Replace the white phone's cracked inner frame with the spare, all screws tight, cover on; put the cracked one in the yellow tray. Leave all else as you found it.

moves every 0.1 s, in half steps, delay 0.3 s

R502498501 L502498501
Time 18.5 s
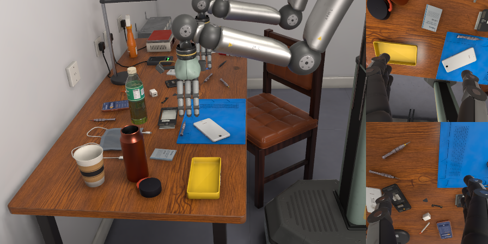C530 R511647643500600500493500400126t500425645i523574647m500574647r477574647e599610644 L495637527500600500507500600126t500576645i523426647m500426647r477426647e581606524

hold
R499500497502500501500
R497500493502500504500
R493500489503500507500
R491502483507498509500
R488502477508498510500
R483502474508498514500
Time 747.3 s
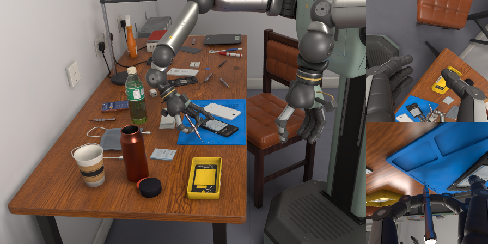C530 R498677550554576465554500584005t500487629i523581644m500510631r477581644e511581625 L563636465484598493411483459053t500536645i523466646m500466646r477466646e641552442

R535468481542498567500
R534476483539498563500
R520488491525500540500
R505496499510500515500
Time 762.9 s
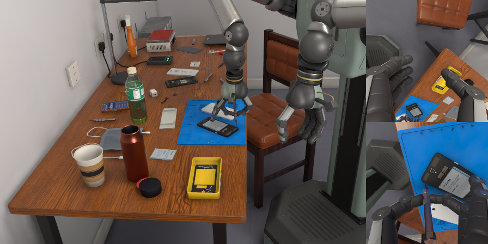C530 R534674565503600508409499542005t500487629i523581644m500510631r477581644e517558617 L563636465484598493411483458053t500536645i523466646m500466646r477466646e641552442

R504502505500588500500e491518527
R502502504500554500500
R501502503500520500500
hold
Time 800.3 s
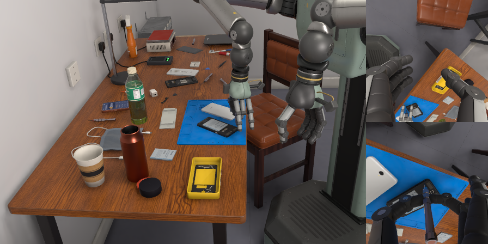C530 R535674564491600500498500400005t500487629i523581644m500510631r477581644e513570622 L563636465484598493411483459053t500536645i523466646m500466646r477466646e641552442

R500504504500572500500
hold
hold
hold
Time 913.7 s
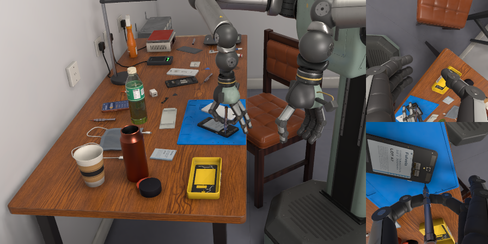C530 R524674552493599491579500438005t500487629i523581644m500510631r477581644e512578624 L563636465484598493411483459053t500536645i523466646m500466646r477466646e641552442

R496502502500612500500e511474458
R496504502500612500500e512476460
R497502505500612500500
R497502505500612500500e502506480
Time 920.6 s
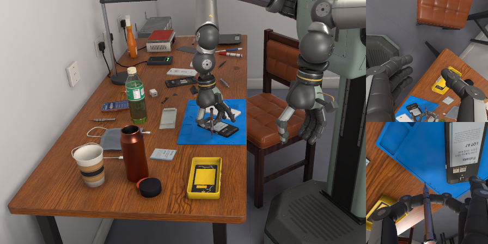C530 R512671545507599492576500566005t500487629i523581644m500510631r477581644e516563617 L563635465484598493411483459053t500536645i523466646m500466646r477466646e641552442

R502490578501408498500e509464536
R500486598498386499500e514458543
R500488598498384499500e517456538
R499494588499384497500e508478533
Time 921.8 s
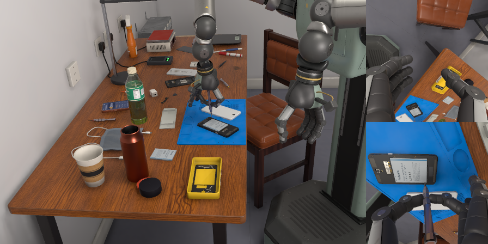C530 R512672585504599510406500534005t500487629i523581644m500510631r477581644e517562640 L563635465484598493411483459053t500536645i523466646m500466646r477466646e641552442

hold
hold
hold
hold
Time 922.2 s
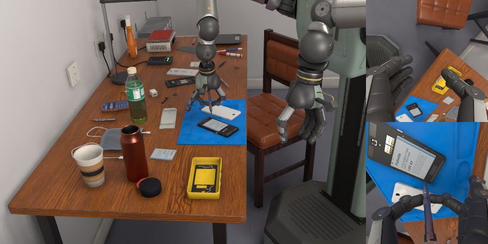C530 R512672585502599512403499522005t500487629i523581644m500510631r477581644e517561639 L563636465484598493411483458053t500536645i523466646m500466646r477466646e641552442

hold
hold
R501502503498500499500
R502506504
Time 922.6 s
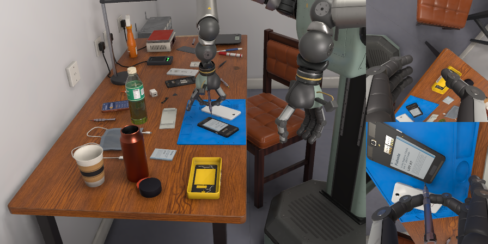C530 R512672585502599512403499523005t500487629i523581644m500510631r477581644e517561639 L563636465484598493411483459053t500536645i523466646m500466646r477466646e641552442

R501504505
R500502504
R498500503
R498500503
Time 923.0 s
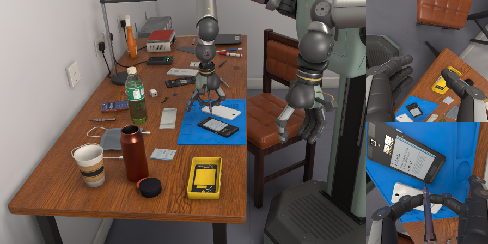C530 R512673586503599511403500523005t500487629i523581644m500510631r477581644e517562640 L563636465484598493411483459053t500536645i523466646m500466646r477466646e641552442

R497500505
R497500505
R497500505
hold
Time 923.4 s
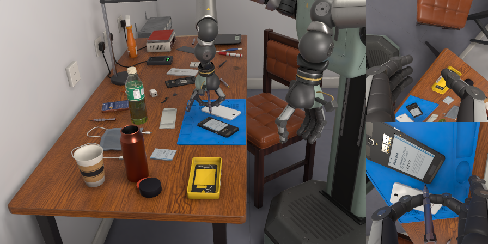C530 R512673586503599511403500523005t500487629i523581644m500510631r477581644e517562641 L563636465484598493411483459053t500536645i523466646m500466646r477466646e641552442

R500498504
hold
hold
hold
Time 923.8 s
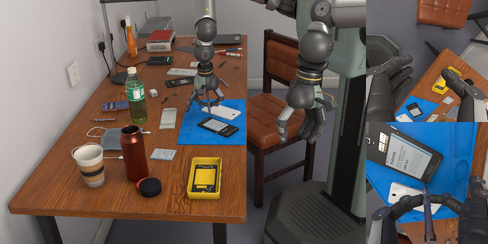C530 R511674587503599511403500523005t500487629i523581644m500510631r477581644e517562641 L563636465484598493411483459053t500536645i523466646m500466646r477466646e641552442

hold
R500498500
R501498498
R501498498
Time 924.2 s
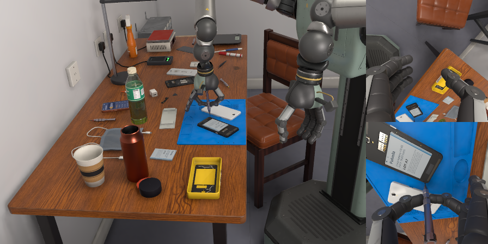C530 R511673587503599511403500523005t500487629i523581644m500510631r477581644e517562641 L563636465484598493411483459053t500536645i523466646m500466646r477466646e641552442

R501498498
hold
R500498500
hold
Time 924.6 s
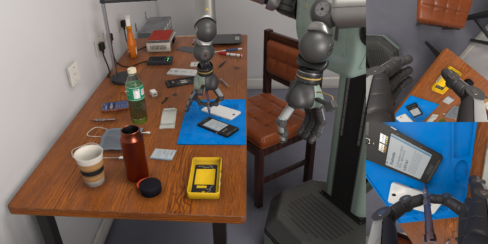C530 R511673587503599511403500523005t500487629i523581644m500510631r477581644e517562641 L563636465484598493411483459053t500536645i523466646m500466646r477466646e641552442

hold
hold
hold
hold
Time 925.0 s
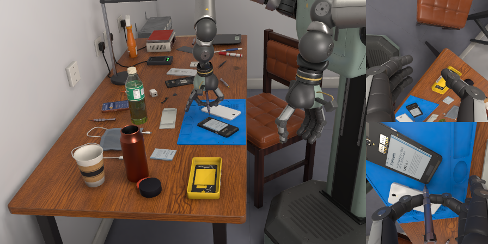C530 R511673586503599511403500523005t500487629i523581644m500510631r477581644e517562641 L563636465484598493411483459053t500536645i523466646m500466646r477466646e641552442

hold
R503500502
hold
R503498502
R503498502
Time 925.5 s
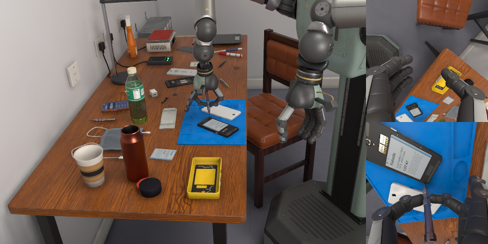C530 R511673586503599511403500523005t500487629i523581644m500510631r477581644e517562641 L563636465484598493411483459053t500536645i523466646m500466646r477466646e641552442

hold
R503500502
hold
hold
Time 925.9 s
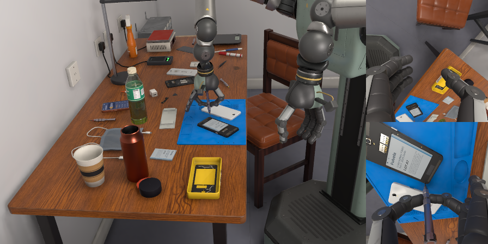C530 R511673587503599511403500523005t500487629i523581644m500510631r477581644e517562641 L563636465484598493411483459053t500536645i523466646m500466646r477466646e641552442

hold
R502502501
R502504501
hold
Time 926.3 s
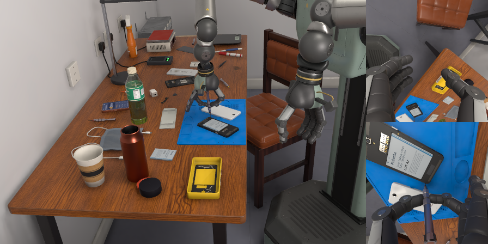C530 R511674587503599511403500523005t500487629i523581644m500510631r477581644e517562641 L563636465484598493411483459053t500536645i523466646m500466646r477466646e641552442

R502502501500508500500
R502502504500550500500
R501502505500594500500
R503502507500616500500
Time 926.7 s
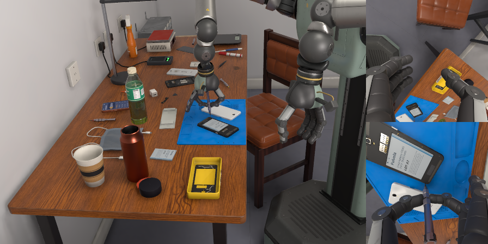C530 R511674587503599511403500525005t500487629i523581644m500510631r477581644e516563641 L563636465484598493411483459053t500536645i523466646m500466646r477466646e641552442

R504502505500620500500e501524533
R506502506501620498500
R507502504501612498500
R505502503500570500500
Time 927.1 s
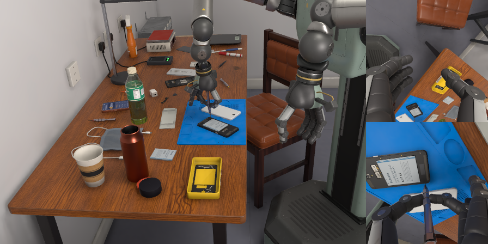C530 R512674587510599505449500586005t500487629i523581644m500510631r477581644e516567648 L563636465484598493411483459053t500536645i523466646m500466646r477466646e641552442

R502502504500526500500
R502502501
hold
R503502502500508500500
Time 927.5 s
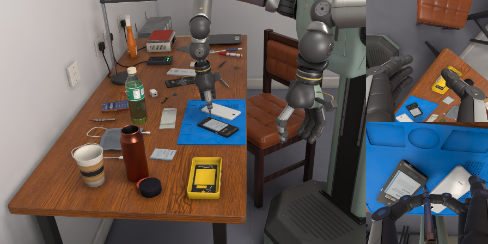C530 R512674588512599499500501600005t500487629i523581644m500510631r477581644e517571654 L563635465484598493411483459053t500536645i523466646m500466646r477466646e641552442

R503502502500550500500
R506502501500594500500e506516525
R506502501502616501500
R506502501500622500500
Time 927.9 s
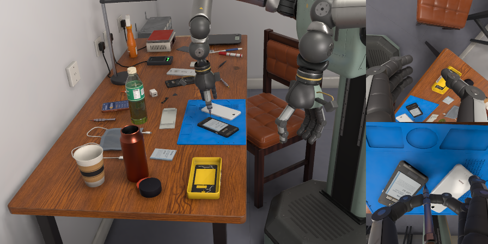C530 R512674587511599498515501599005t500487629i523581644m500510631r477581644e518572655 L563636464484598493411483459053t500536645i523466646m500466646r477466646e641552442

R507502500500620500500e508518526
R505502499501612498500
R503502499501570498500
R503502499500526500500
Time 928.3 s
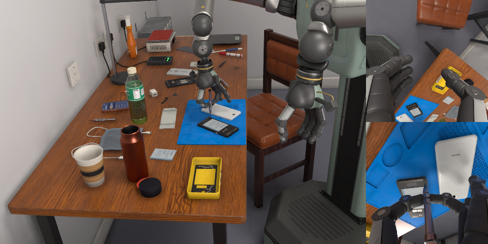C530 R513674587504599489591501542005t500487629i523581644m500510631r477581644e520576662 L563636465484598493411483459053t500536645i523466646m500466646r477466646e641552442

hold
R503502502
R503502502500508500500
R503502499501548498500
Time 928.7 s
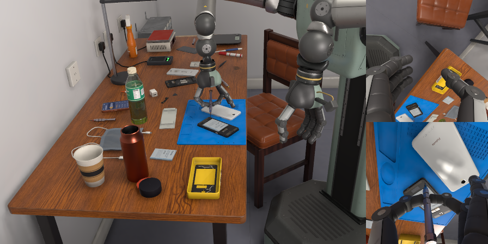C530 R513674587502599488598500522005t500487629i523581644m500510631r477581644e520577664 L563635465484598493411483459053t500536645i523466646m500466646r477466646e641552442

R504502498501594498500e496504491
R504502498500616500500
R502502497500620500500
R499502497500620500500e488502470
